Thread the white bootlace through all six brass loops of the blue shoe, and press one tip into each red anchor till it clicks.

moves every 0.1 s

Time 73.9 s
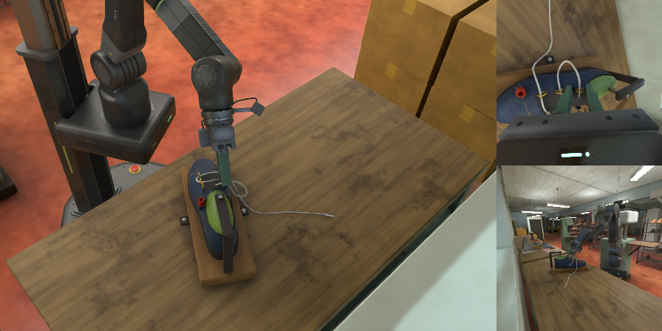C547 R493705423512583446518444419025e439609517

R488501498
R494501499
R498501499
hold
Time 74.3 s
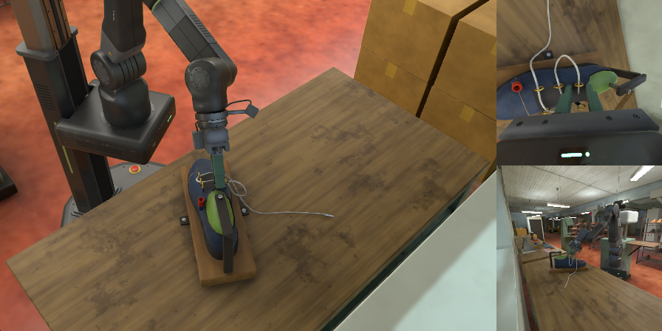C547 R491706422512583446518444419025e438609517

R500500500500500500475
hold
hold
hold
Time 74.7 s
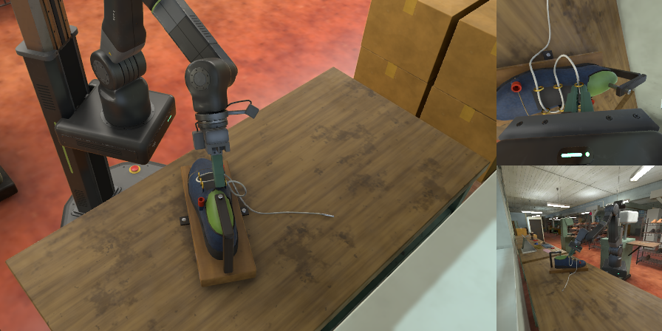C547 R491706422512583446518444419004e438609517

hold
hold
hold
hold
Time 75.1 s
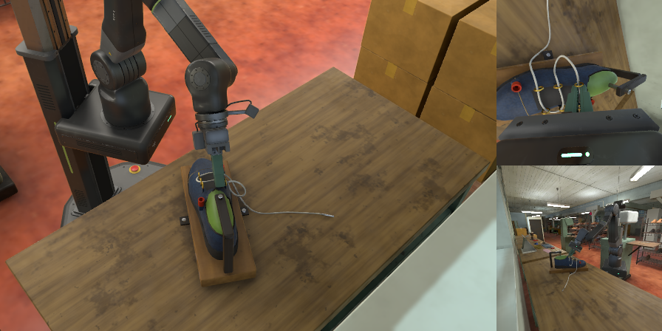C547 R491706422512583446518444419003e438609517

hold
R494498500
R489497500
R487497499
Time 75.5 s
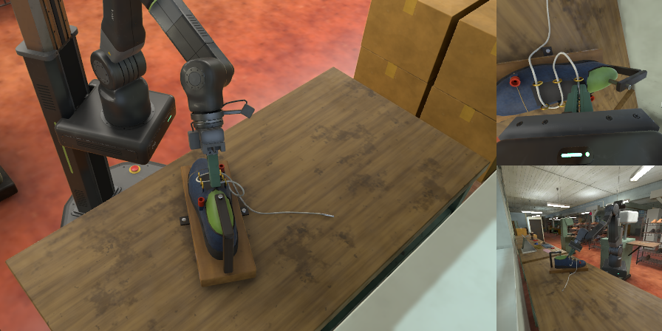C547 R488706422512583446518444419003e437609517

R488498499
R493500499
R498500500500500500510
R500500500500500500508
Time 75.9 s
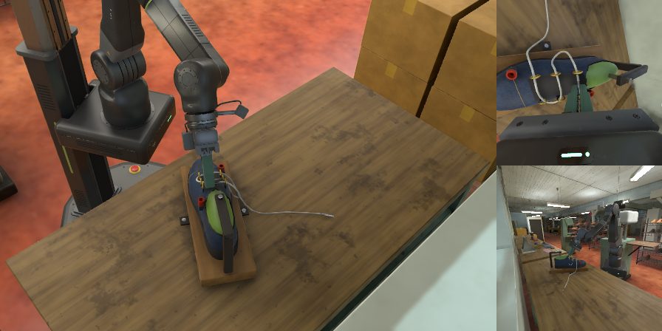C547 R486706421513583446518444419003e435608518

hold
hold
hold
R506499502
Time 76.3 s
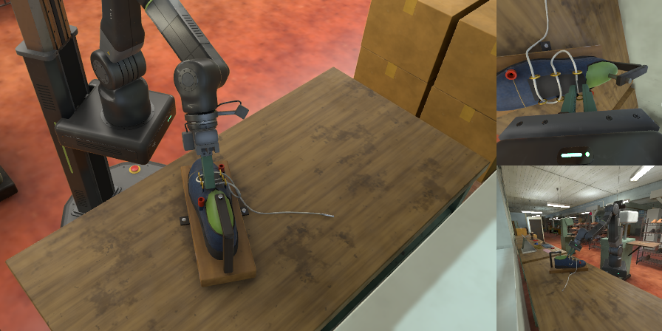C547 R486706421513583446518444419011e435608518

R512499504
R513500504
R510499502
R505500501
